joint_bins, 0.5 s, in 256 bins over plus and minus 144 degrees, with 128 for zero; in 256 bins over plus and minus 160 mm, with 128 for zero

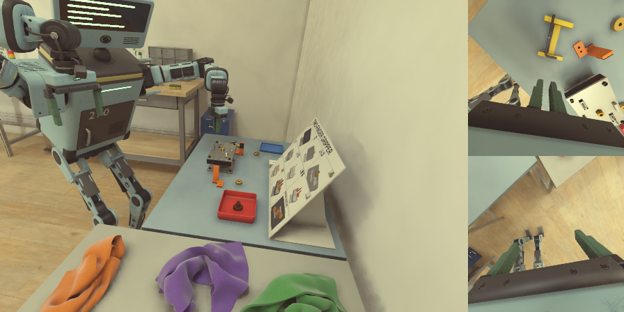R joints 11 135 34 115 133 -81 42, 407 -288 293, 0 0 -100, 0 -100 0, 110. L joints 136 52 -110 104 99 -82 112, 507 286 111, 0 -1 -100, 89 -45 0, 13. Torso joints 388. Base. Camera 1117 -662 531, -42 79 -45, 87 50 7

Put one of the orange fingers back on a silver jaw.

127 128 128 127 128 128 128 255 128 127 128 127 128 128 127 31 128 148 131 128
